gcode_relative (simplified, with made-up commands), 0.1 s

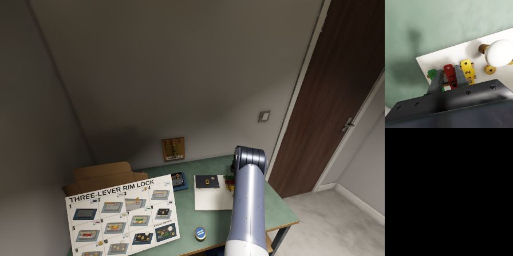R 569 -349 42, -1 1 -100, -96 29 1, 31. Base. Camera 28 124 776, 84 -27 -47, -31 -95 0

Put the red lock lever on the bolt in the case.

G91 G1 X0.0 Y0.0 Z-2.9
